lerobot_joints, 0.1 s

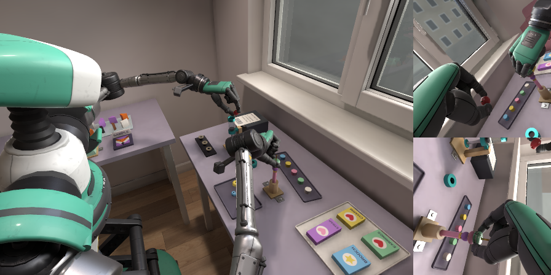R joints 78 36 -63 106 44 -61 -18, 621 -40 139, 61 -21 -76, 33 94 0, 10, tips 15 28 125, 15 63 126, 6 44 74, -10 40 66, -21 39 59. L joints 97 72 -80 110 111 -26 -23, 587 153 231, 37 -42 -83, -55 62 -56, 5, tips 15 -32 124, 16 -59 125, 7 -45 63, -10 -43 56, -22 -42 51. Torso joints 166. Base. Camera 289 -452 603, 24 78 -57, 93 -36 -11
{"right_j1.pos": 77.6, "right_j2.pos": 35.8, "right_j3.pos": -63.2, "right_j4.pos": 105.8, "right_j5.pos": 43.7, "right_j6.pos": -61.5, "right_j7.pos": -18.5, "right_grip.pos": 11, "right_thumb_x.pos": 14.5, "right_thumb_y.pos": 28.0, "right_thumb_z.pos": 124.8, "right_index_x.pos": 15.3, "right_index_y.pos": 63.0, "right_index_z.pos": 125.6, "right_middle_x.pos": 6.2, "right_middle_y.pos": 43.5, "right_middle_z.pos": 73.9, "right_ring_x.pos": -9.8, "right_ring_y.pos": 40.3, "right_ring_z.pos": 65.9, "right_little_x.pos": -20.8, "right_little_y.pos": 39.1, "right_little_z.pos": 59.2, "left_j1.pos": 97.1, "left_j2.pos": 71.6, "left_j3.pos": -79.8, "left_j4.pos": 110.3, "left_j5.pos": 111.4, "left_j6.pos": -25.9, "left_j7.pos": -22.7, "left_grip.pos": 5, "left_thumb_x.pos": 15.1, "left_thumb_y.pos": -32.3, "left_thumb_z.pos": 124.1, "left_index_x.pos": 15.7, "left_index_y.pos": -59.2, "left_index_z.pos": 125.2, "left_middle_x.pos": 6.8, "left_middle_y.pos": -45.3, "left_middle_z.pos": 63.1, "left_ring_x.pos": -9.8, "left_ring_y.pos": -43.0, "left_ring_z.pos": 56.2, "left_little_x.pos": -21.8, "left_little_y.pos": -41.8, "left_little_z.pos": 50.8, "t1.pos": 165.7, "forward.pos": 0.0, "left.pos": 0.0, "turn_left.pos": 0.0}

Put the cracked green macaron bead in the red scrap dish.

{"right_j1.pos": 77.6, "right_j2.pos": 35.8, "right_j3.pos": -63.2, "right_j4.pos": 105.8, "right_j5.pos": 43.8, "right_j6.pos": -61.5, "right_j7.pos": -18.5, "right_grip.pos": 0, "right_thumb_x.pos": 15.2, "right_thumb_y.pos": 35.5, "right_thumb_z.pos": 122.7, "right_index_x.pos": 16.1, "right_index_y.pos": 55.9, "right_index_z.pos": 123.6, "right_middle_x.pos": 6.5, "right_middle_y.pos": 43.5, "right_middle_z.pos": 70.8, "right_ring_x.pos": -10.2, "right_ring_y.pos": 40.2, "right_ring_z.pos": 62.8, "right_little_x.pos": -21.0, "right_little_y.pos": 39.1, "right_little_z.pos": 56.4, "left_j1.pos": 97.1, "left_j2.pos": 71.6, "left_j3.pos": -79.8, "left_j4.pos": 110.3, "left_j5.pos": 111.4, "left_j6.pos": -25.9, "left_j7.pos": -22.7, "left_grip.pos": 0, "left_thumb_x.pos": 15.9, "left_thumb_y.pos": -46.5, "left_thumb_z.pos": 120.1, "left_index_x.pos": 17.7, "left_index_y.pos": -45.5, "left_index_z.pos": 120.1, "left_middle_x.pos": 6.7, "left_middle_y.pos": -45.3, "left_middle_z.pos": 63.1, "left_ring_x.pos": -9.9, "left_ring_y.pos": -42.8, "left_ring_z.pos": 56.0, "left_little_x.pos": -21.4, "left_little_y.pos": -41.8, "left_little_z.pos": 50.7, "t1.pos": 165.6, "forward.pos": -0.1, "left.pos": -0.1, "turn_left.pos": 0.0}
